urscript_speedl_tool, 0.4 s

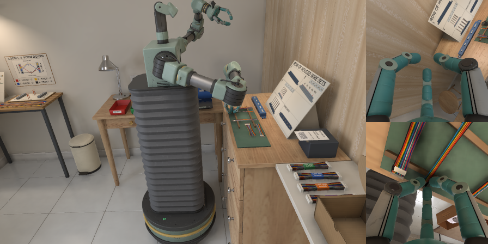R 232 608 1318, 0 100 0, -5 0 -100, 10, tips 0 -13 147, 12 7 146, -11 7 147. L 266 158 1645, 75 49 -44, -61 25 -76, 26, tips 0 22 146, 18 -10 146, -18 -10 146. Base. Camera 1588, -4 45 89, 100 9 0

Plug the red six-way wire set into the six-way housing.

speedl(in_tool([0.000, 0.000, 0.000, 0.00, 0.00, 0.00]), a=5) # right
rq_move(255) # right
set_thumb([0.000, 0.011, -0.001]) # right
set_index([-0.011, -0.008, 0.000]) # right
set_middle([0.007, -0.006, 0.000]) # right
speedl(in_tool([0.000, 0.000, 0.000, 0.00, 0.00, 0.00]), a=5) # left
rq_move(207) # left
set_thumb([0.000, 0.000, 0.000]) # left
set_index([0.000, 0.000, 0.000]) # left
set_middle([0.000, 0.000, 0.000]) # left
set_base([0.000, 0.000, 0.000])
